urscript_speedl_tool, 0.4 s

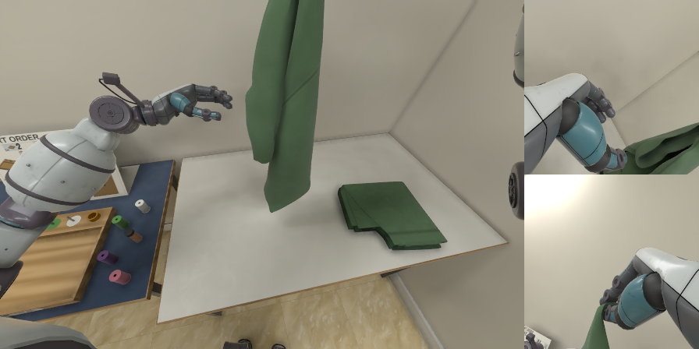R 81 -63 398, -80 57 19, -28 -63 72, 0, tips 20 45 154, 35 61 154, 5 61 153. L -115 244 453, 96 14 -22, -22 0 -97, 61, tips 21 -17 153, 30 -98 154, 6 -99 155. Base. Camera 661, 0 76 65, 100 0 0

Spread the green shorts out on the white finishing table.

speedl(in_tool([0.000, 0.000, 0.000, 0.00, 0.00, 0.00]), a=5) # right
rq_move(254) # right
set_thumb([0.000, 0.000, 0.000]) # right
set_index([0.000, 0.000, 0.000]) # right
set_middle([0.000, 0.000, 0.000]) # right
speedl(in_tool([0.000, 0.000, 0.000, 0.00, 0.00, 0.00]), a=5) # left
rq_move(125) # left
set_thumb([0.000, 0.000, 0.000]) # left
set_index([0.000, 0.000, 0.000]) # left
set_middle([0.000, 0.000, 0.000]) # left
set_base([0.000, 0.000, 0.000])
